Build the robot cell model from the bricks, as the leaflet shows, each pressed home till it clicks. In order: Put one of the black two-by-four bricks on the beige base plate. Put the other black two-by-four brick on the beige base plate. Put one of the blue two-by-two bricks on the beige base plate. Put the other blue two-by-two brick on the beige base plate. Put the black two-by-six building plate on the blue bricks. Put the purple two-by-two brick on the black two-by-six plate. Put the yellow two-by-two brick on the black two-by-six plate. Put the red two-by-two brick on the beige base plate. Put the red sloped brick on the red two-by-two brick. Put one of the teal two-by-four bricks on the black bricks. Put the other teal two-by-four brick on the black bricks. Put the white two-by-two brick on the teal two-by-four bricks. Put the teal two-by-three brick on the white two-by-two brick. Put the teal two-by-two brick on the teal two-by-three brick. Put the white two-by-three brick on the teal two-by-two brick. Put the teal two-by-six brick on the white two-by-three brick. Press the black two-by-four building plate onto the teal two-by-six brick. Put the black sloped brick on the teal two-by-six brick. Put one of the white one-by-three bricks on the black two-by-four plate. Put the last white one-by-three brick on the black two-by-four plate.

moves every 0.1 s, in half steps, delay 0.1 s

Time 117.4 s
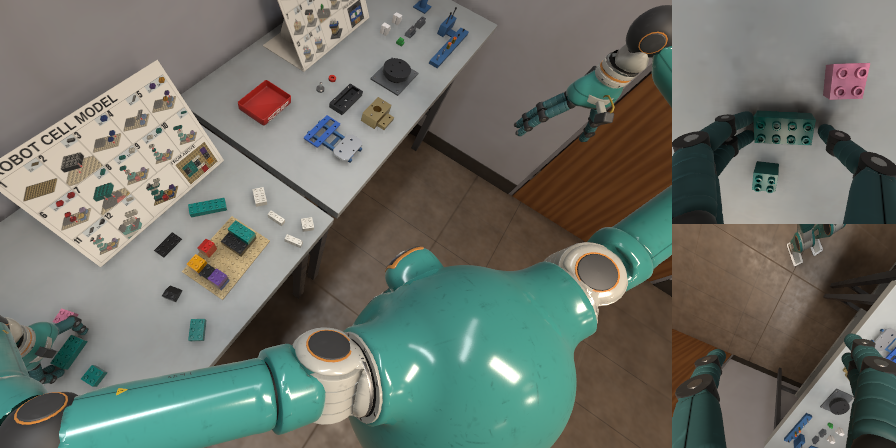C563 R638632376500600501400500508126t500425646i512574647m488574647e691606335 L381713267500600500536500593068t500546645i512460646m488461646e438617237

Lt500495500i500505500m500505500
Lt500495500i500505500m500505500
Lt500495500i500505500m500505500
Lt500494500
Lt500480497i500513498m500514498
Lt500467491i500523494m500523494
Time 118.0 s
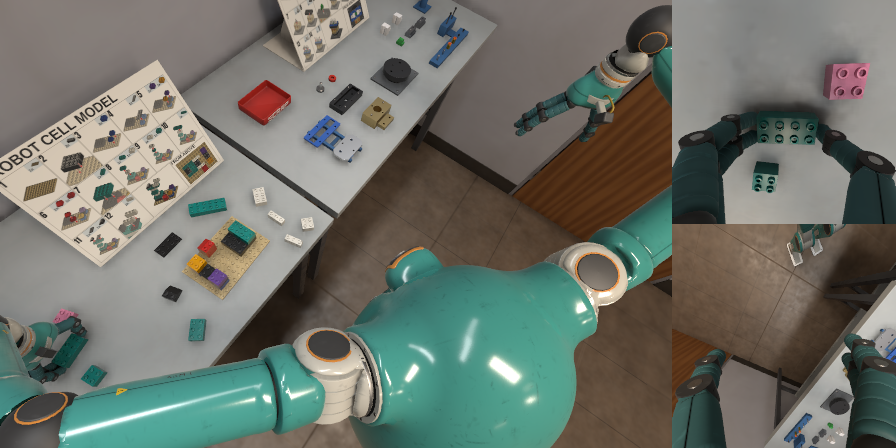C563 R638632376500600501400500508126t500425646i512574647m488574647e691606335 L381713267500600500536500593058t500540646i512465647m488465647e438617237

Lt500464489i500527493m500527493
Lt500464489i500529492m500529492
L500496500
L500480500
L505460503500504500500
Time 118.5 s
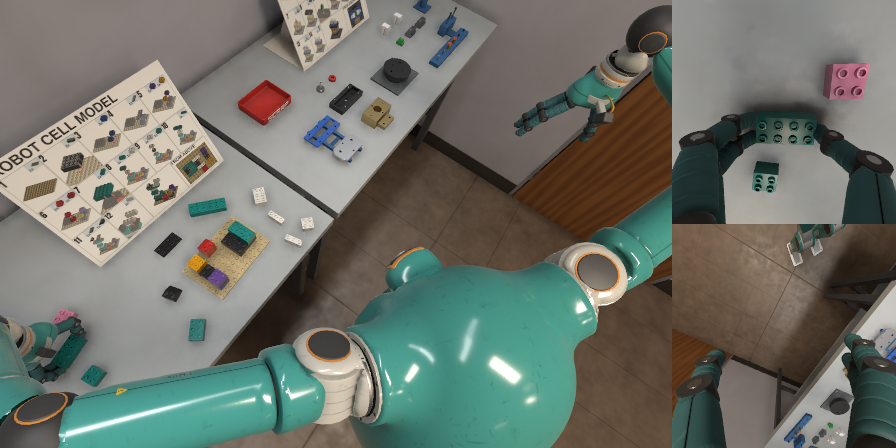C563 R638632376500600501400500508126t500425646i512574647m488574647e691606335 L381712267500600500536500593057t500539645i512465646m488465646e438617236

L523446517500516500500
L545442535500528500500
L568456554500542500500
L581476566500552500500
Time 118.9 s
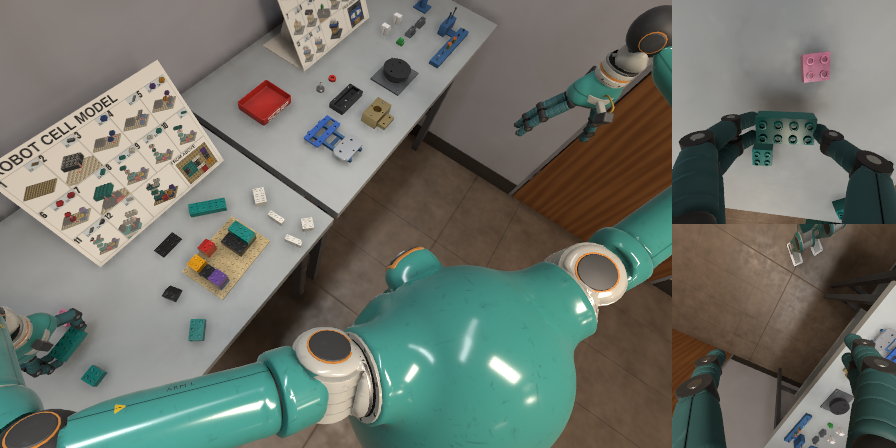C563 R638632376500600501400500508126t500425646i512574647m488574647e691606335 L388701272500600500550500587057t500539645i512465646m488465646e442610231

L586484571500558500500
L587484569500558500500
L589484570500558498500
L589484570500556498500
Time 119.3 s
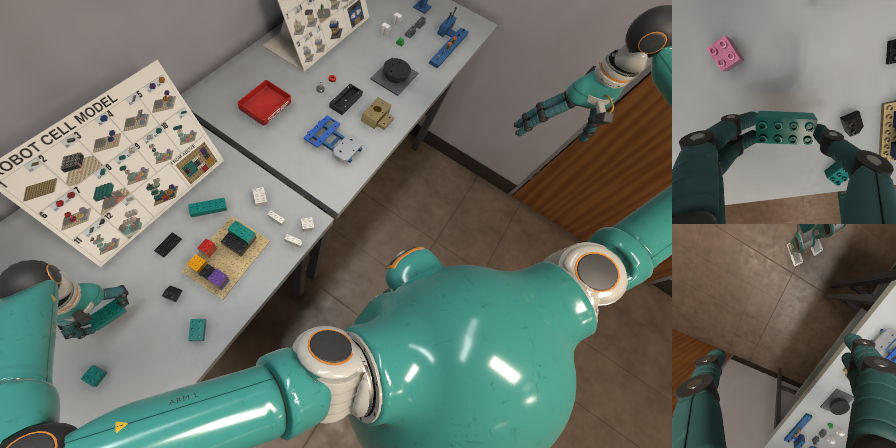C563 R638632376500600500400500508126t500425646i512574647m488574647e691606335 L407697288499600500582501557057t500539645i512465646m488465646e443609230

L588486571500556500500
L588486571500556500500
L588484571500556498500
L587484569500556498500
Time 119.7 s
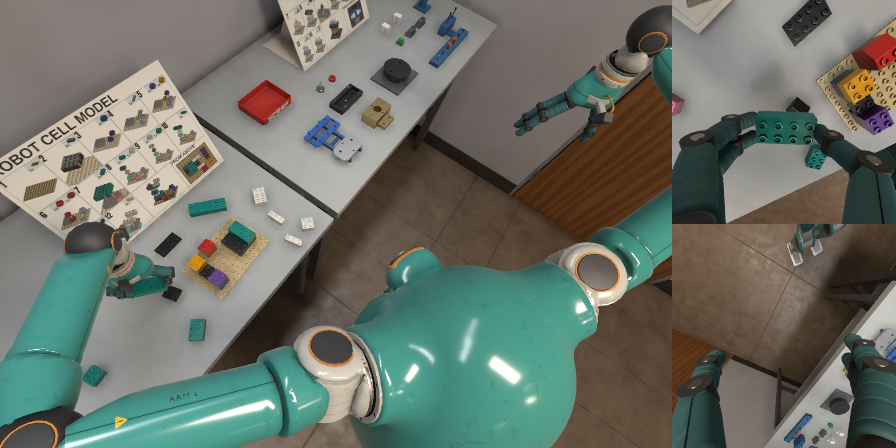C563 R638632376500600501400500508126t500425646i512574647m488574647e691606335 L426694304499600500598501517057t500539645i512465646m488465646e440612236

L587484569498558500500
L588484571498558500500e483522564
L586486571500556500500e487518573
L585490569500554500500
